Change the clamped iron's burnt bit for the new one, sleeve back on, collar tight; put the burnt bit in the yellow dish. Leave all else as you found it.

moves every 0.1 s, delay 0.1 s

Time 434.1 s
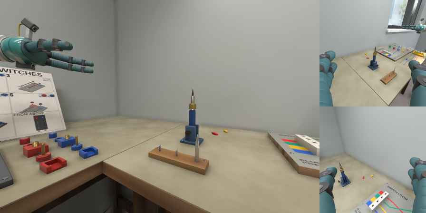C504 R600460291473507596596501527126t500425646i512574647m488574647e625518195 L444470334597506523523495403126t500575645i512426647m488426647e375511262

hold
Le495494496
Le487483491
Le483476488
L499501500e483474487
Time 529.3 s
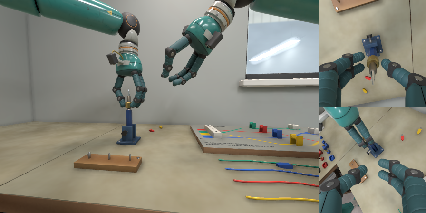C503 R507484331438574526567532567019t500481646i512518647m488517646e602474283 L476501345500600500405500531030t500524646i512477646m488477647e415444301

L499500500501449500500
L500500500501468500500
L500500500500488500500
hold
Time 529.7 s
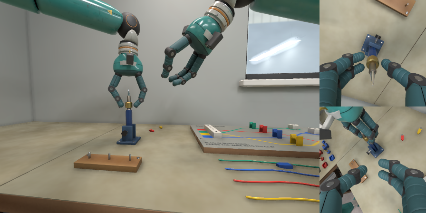C503 R507484331438574526567532567019t500481646i512518647m488517646e602474283 L476501345500600500404500474030t500524646i512477646m488477647e415443301

hold
L500500500500502500500t500495500i500503501m500505500
L500500500500503500500t500488500i500511501m500512500
L500500500500503500500t500493499i500505500m500502499
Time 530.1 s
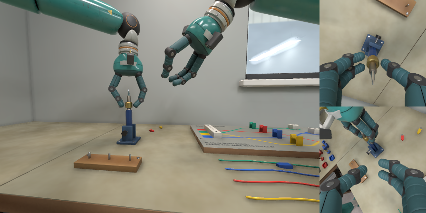C503 R507484331438574526567532567019t500481646i512518647m488517646e602474283 L476501345500600500403500474025t500521646i512479647m488480647e415443301

L500500500500505500500t500495498i500504498m500505498
L501500500500511500500t500491496i500505497m500506497
L501500500500518500500t500486494i500509496m500511496
L501500500500533500500
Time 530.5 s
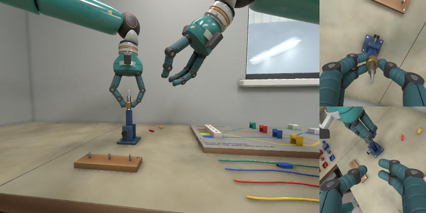C503 R507484332438574527567532567019t500481646i512518647m488517646e602474285 L476501347500600500401500487014t500516645i512485645m488486645e415443303

L502500500500547499500t500486494i500508497m500509497
L502500501499553499500
L502499500499554500500i500507498
L502499500500555500500e501502501
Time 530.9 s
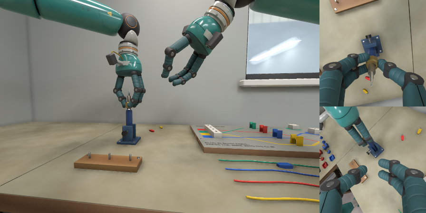C503 R507484332438574527567532567019t500481646i512518647m488517646e602474285 L476501347500600500414500551012t500516645i512487645m488487645e414446304

L503500500500555500500
L503499499500555500500
L503499499499555499500
L502500498499556499500
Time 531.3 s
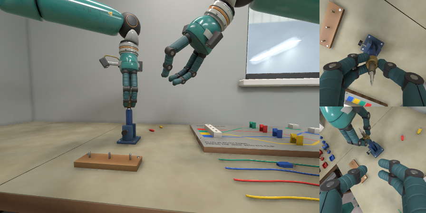C503 R507483332438574527567532567019t500481646i512518647m488517646e602474285 L476501347500600500476499597012t500516645i512486645m488487645e415447304

L502500498499555500500
L502500498500555500500e500503501
L502500498499555500500
L502500498499555500500
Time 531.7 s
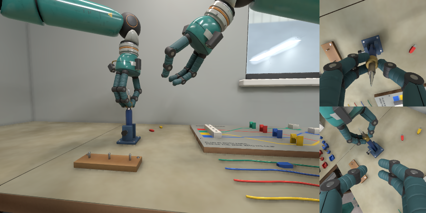C503 R507483332438574527567532567019t500481646i512518647m488517646e602474285 L476501347500600500554500584012t500516645i512486645m488487645e414450305

L501500498499555499500
L501500497499555499500
L500500497499555500500e499501500
L500500498500555500500
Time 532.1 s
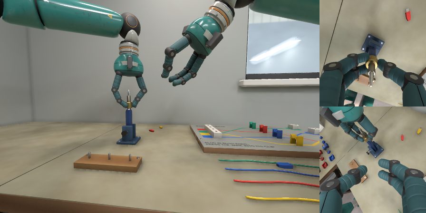C503 R507484332438574527567532567019t500481646i512518647m488517646e602474284 L476501347500600500598500520012t500515645i512486646m488487646e414452305

L500499498500555500500
L499500498499554500500
L499500499499555500500
L499500499499555500500
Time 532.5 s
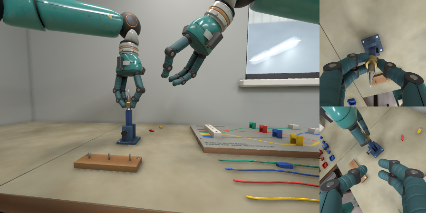C503 R507484331438574526567532567019t500481646i512518647m488517646e602474283 L476501345500600500583500444012t500515645i512486646m488487646e414453304

L499500499499555500500
L500500500499554499500
L500500501499554499500e500500500
L500500501500554500500
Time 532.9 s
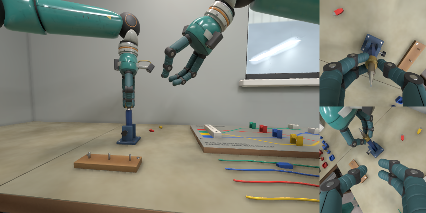C503 R507484331438574526567532567019t500481646i512518647m488517646e602474283 L475501345500600500516500401012t500515645i512486646m488487646e414456304

L500500501500554500500
L500500501499554500500
L501500501499551500500
L501500501500533500500
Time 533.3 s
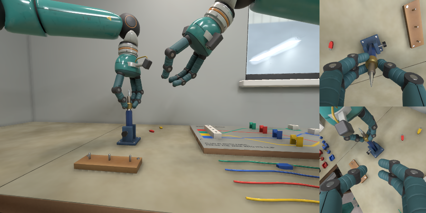C503 R507484332438574527567532567019t500481646i512518647m488517646e602474284 L475502346500600500441500420012t500515645i512486646m488487646e414457306

hold
L501500501500502500500
hold
hold
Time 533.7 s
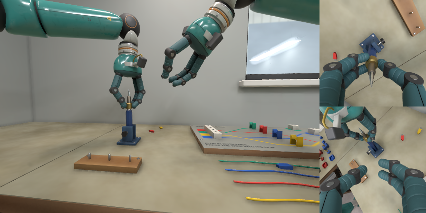C503 R507484332438574527567532567019t500481646i512518647m488517646e602474284 L475502347500600500426500433012t500515645i512486646m488487646e414458306

L502500500500498500500t500490496i500506498m500508497
L502500500500495500500t500497499i500502499m500503499
L501500500500489500500t500501500i500499500m500499500
L501500500500481500500t500502500i500498500m500498500
L501500500500466500500t500502500i500496500m500497500
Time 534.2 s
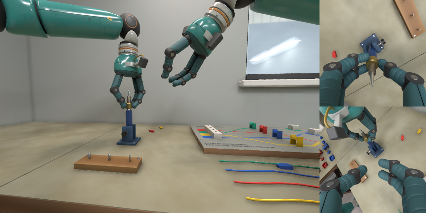C503 R507484332438574527567532567019t500481646i512518647m488517646e602474284 L475502347500600500431500427014t500517645i512486645m488486646e414458306

L500500500501453500500t500503500i500495500m500496500
L500500499501447500500t500505500i500494501m500494501e498493498
L500500499500446500500
L500499499500445500500i500497501
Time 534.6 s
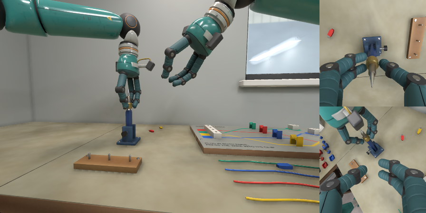C503 R507484331438574526567532567019t500481646i512518647m488517646e602474283 L475502345500600500486500401023t500521645i512481646m488481646e414456304

L500499500501446500500m500498500
L500500500501446500500
L501500500500446500500i500499500
L501500500500445500500
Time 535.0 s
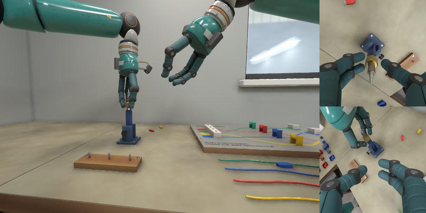C503 R507483331438574526567532567019t500481646i512518647m488517646e602474283 L476501345500600500570500428028t500524645i512478647m488478647e414454304

L501500500501446501500e502492499
L500500500501446501500
L500500500501445500500
L500501501500445500500
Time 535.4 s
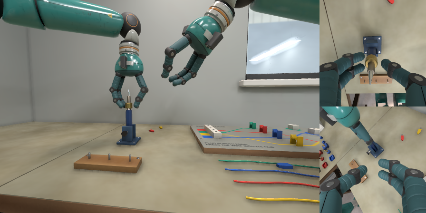C503 R507484331438574526567532567019t500481646i512518647m488517646e602474283 L476501345500600500600500490029t500524645i512478647m488478647e414452304

L500499501500445500500
L500500500501446500500
L500500500501446500500
Re500499500 L500500501500445500500e501493498
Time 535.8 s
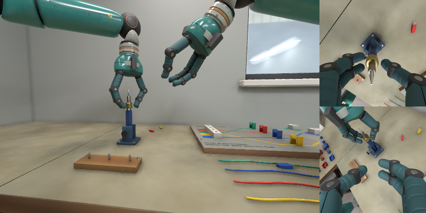C503 R507484331438574526567532567019t500481646i512518647m488517646e602474283 L476502345500600500576500565029t500524645i512478647m488478647e414451303

L500500501500445500500
L500500501500445501500
L499500501501445501500
L500500501501446500500
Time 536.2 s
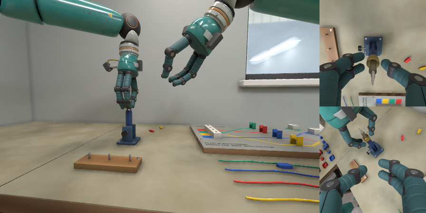C503 R507484331438574526567532567019t500481646i512518647m488517646e602474283 L476502345500600500505500600029t500524645i512478647m488478647e415449303

L499500500501446500500
L499500500500445500500e502491498
L500500500500446500500
L500500500501446500500
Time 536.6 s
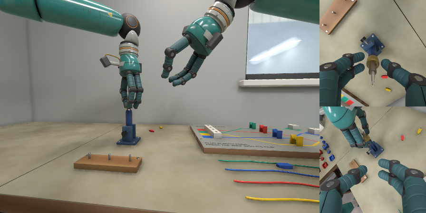C503 R507484331438574526567532567019t500481646i512518647m488517646e602474283 L476502345500600500432500573029t500524645i512478647m488478647e415446302

L499500499501446500500
L499500500500445500500
L499500500500449500500
L500500500500468500500
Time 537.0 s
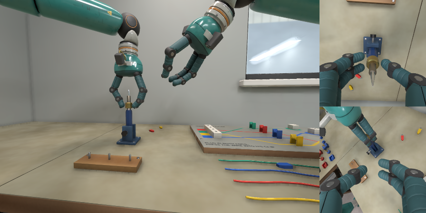C503 R507484331438574526567532567019t500481646i512518647m488517646e602474283 L476501345500600500400500501029t500524645i512478647m488478647e415444301

L500499500500488500500
hold
L500500500
Lt500496500i500504500m500504500
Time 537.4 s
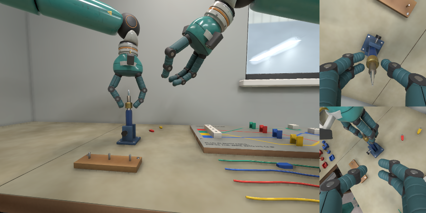C503 R507484331438574526567532567019t500481646i512518647m488517646e602474283 L475501345500600500404500472029t500524645i512478647m488478647e415443301

L500500500500501500500t500489500i500511500m500511500
L500500500500502500500t500497499i500503499m500503499
L500500500500504500500t500498500i500502500m500502500
L501500500500506500500t500499500i500501500m500501500
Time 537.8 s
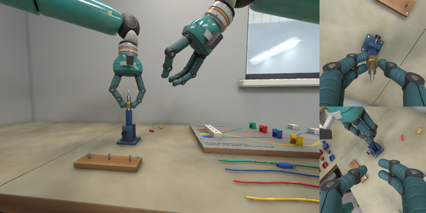C503 R507484331438574526567532567019t500481646i512518647m488517646e602474283 L475501345500600500403500475018t500518645i512484646m488484646e415443301

L501500500500510500500t500492498i500506499m500506499
L500500500500518500500t500487496i500510497m500510497
L501500500500533500500t500484494i500511496m500511496
L501500501500547500500
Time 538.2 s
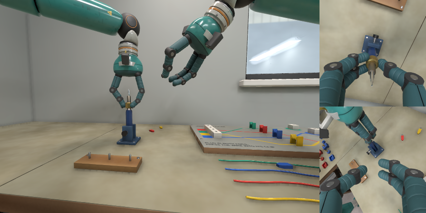C503 R507484332438574527567532567019t500481646i512518647m488517646e602474284 L475501347500600500400500497013t500516645i512486646m488487646e415444303

L502500500499553500500t500487495e500504501
L502500500499555500500t500485493i500510496
L502500500499555499500
L502500499499555499500t500485494
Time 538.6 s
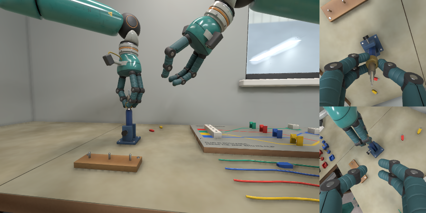C503 R507483332438574527567532567019t500481646i512518647m488517646e602474285 L476501347500600500426500567012t500516645i512487646m488488646e415446304

L502500499500554500500
L502500499500555500500e501502501
L502500498499555500500
L502500498499555500500
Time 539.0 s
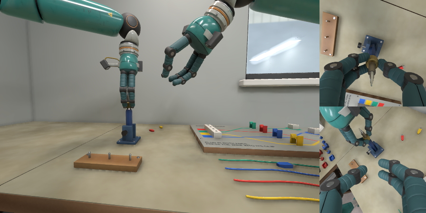C503 R507483332438574527567532567019t500481646i512518647m488517646e602474285 L476501347500600500497500600012t500516645i512487646m488488646e415448304

L502500498499555499500
L501500498499555499500
L501500498500554500500
L501500498500555500500e499502500
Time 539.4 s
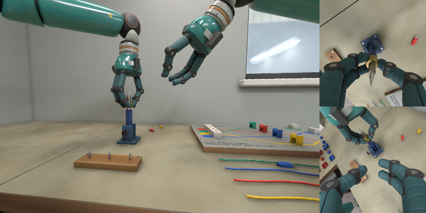C503 R507483332438574527567532567019t500481646i512518647m488517646e602474285 L476501347500600500570500572011t500515645i512486646m488488646e414450305

L500500498499555500500
L500500498499554500500
L500500499499554500500
L500500499499555500500
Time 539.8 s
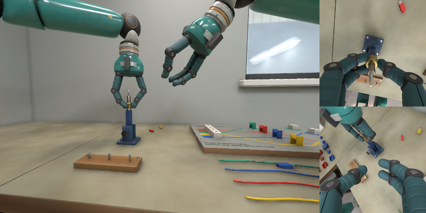C503 R507484331438574526567532567019t500481646i512518647m488517646e602474283 L476502345500600500600500500011t500515645i512486646m488488646e414452304

L500500499499554499500
L499500499499555499500t500491496i500509497m500506498e498503500
L499500500500554500500t500491496i500510497
L500500500500554500500i500509497
